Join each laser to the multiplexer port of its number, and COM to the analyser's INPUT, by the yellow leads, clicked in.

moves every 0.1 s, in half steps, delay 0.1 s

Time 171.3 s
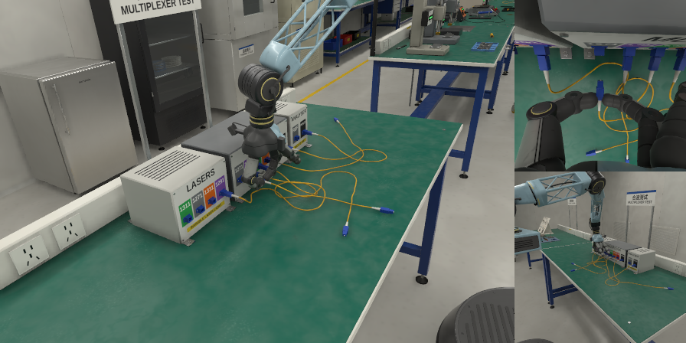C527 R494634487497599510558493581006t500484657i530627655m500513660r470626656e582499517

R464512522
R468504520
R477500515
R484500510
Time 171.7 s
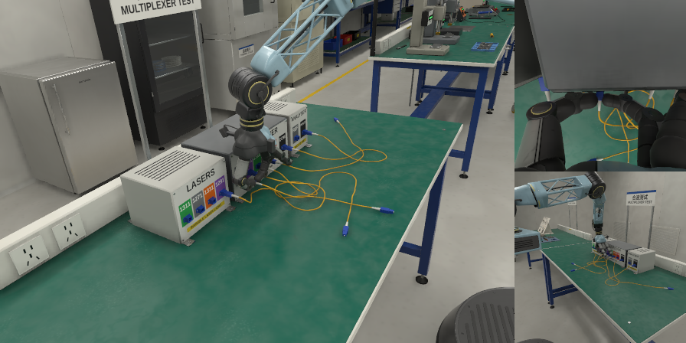C527 R487636491498599510559493581006t500484657i530627655m500513660r470626656e580504516

R488500508
R489498507
hold
hold
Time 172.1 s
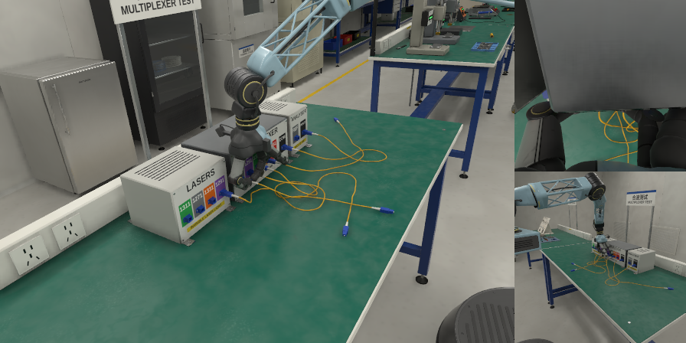C527 R485636492498599510559493581006t500484657i530627655m500513660r470626656e579505516

hold
R489498507500502503500
R487500510502504504500
R483500512502504507500
R483502512502502507500
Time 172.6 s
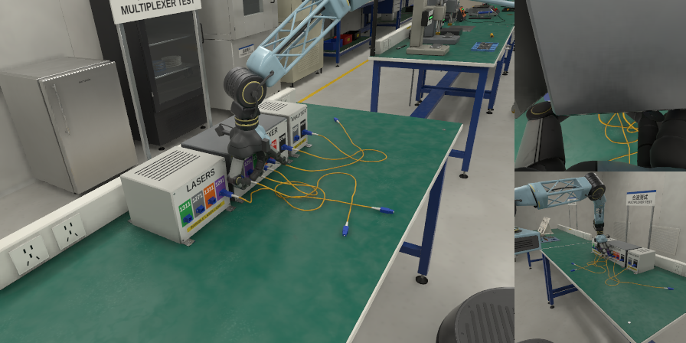C527 R485636492497599511561493579006t500484657i530627655m500513660r470626656e579505515

R480502515501502506500
R480502515
R480502515
hold
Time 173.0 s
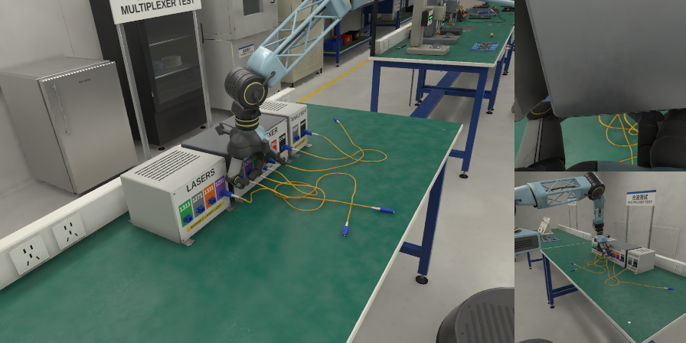C527 R484636493495599512562494578006t500484657i530627655m500513660r470626656e579505515

R487502510
R493502505
R499502502
R503502500
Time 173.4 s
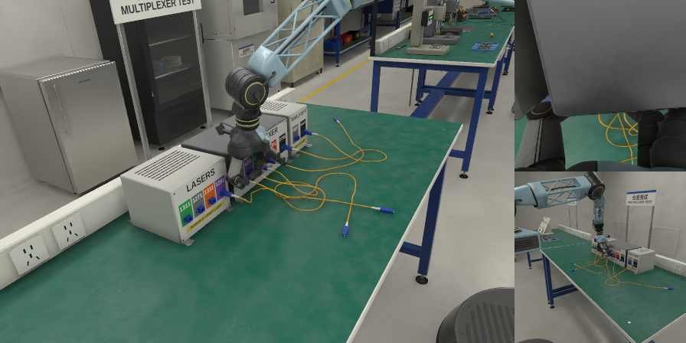C527 R484636493494599512562494578006t500484657i530627655m500513660r470626656e579504515

hold
hold
Rt500515490m500474482
Rt500505497m500490495
Rt500499500m500499500
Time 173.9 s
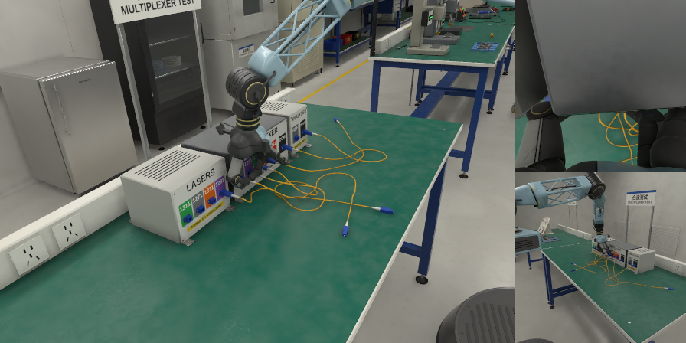C527 R484636493494599512562494579006t500484657i530627655m500513660r470626656e580503515

Rm500501500
Rt500499500
Rm500501500
Rt500497500m500502500
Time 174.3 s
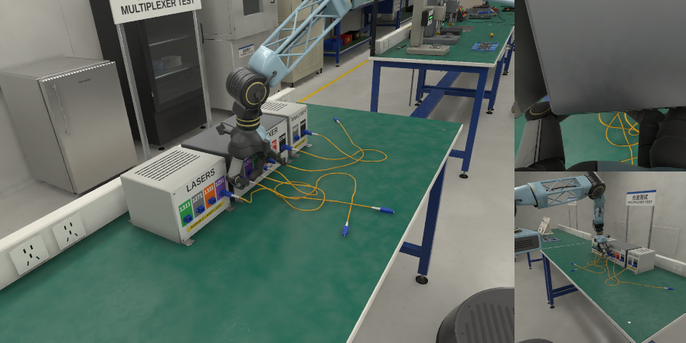C527 R484636493494599512562494578009t500482657i530627655m500514660r470626656e580503516

Rt500493500i500499501m500508499
Rt500492500m500509499r500499501
Rt500495501m500509500
Rt500499501i500499501
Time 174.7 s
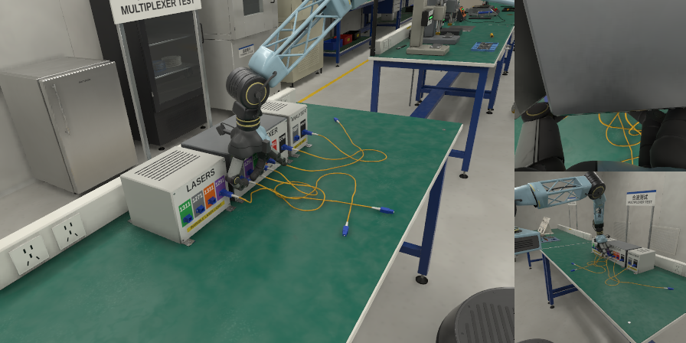C527 R484636492494599512562494578022t500476657i530626656m500521659r470626656e580504516

Ri500499501
R503500500
R514492496t500501500m500502501
R531482494m500501502
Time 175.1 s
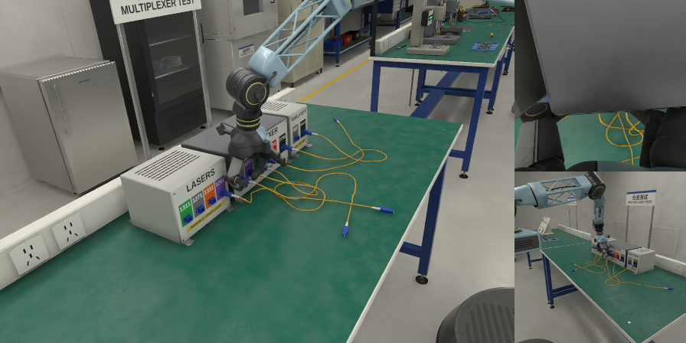C527 R485636492494599512562494578025t500475658i530625657m500524659r470625656e580503516

R556468504500502500500m500499501
R579462520499506502500m500497500
R596462544498508506500
R605466565497510513500
